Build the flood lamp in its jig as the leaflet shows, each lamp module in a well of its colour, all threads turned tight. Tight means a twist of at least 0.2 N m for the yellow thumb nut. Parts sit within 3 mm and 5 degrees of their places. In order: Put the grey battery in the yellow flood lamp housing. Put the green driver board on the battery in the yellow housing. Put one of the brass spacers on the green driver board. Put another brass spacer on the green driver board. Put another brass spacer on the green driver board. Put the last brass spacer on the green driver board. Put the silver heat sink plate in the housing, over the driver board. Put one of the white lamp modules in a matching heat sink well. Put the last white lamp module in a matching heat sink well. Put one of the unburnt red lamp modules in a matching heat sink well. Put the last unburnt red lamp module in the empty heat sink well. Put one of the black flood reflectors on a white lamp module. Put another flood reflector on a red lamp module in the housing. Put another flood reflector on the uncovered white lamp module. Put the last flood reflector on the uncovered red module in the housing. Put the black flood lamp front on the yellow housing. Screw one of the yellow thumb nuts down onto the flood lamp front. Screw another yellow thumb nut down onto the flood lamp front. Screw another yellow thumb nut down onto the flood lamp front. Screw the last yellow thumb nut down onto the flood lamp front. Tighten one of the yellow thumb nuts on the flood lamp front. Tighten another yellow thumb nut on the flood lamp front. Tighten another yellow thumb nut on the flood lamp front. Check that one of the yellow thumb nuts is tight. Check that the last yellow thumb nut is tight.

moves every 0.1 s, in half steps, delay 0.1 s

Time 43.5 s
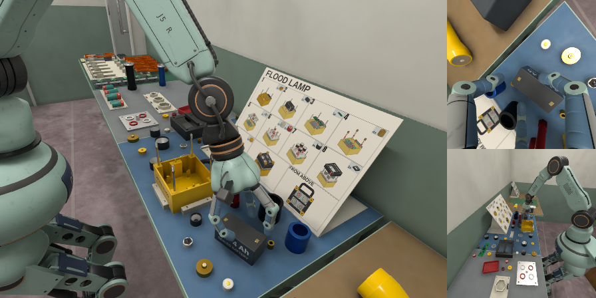C532 R520593332533591474430542557067t500459646i535521647m465521647e444473370

R494528506498502500500
R496532504
R500526502500500500500
R500514500
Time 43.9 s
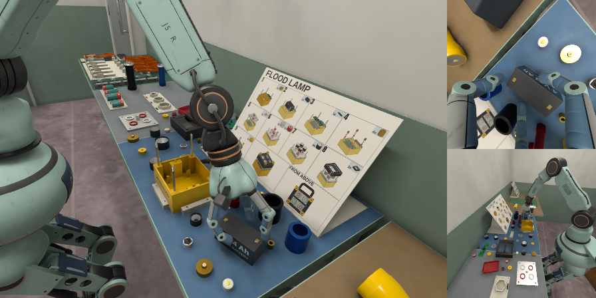C532 R519598333533591473430542558067t500459646i535521647m465521647e446475370

hold
hold
Rt500506500i495497500m505497500
Rt500512500i490494500m510494500
Rt500512500i490494500m510494500
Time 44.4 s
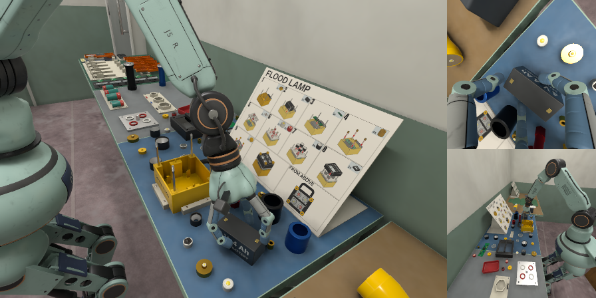C532 R519600333533591473430542558065t500459646i535520647m465520647e447476370

hold
Rt500503498i492495497m509495497
Rt500512494i478488489m523487489
Rt500523488i466481479m535480479
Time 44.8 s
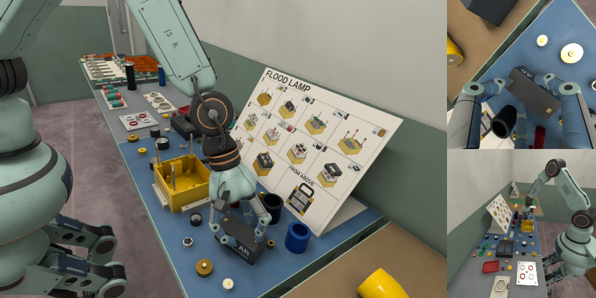C532 R519600333533591473430542558049t500471646i529516647m470517647e447476370

Rt500523489i463481477m537480477
Rt500513493i464486479m536485479
Rt500501500i467491483m533491482
R500494502t500492505i474495489m527495488
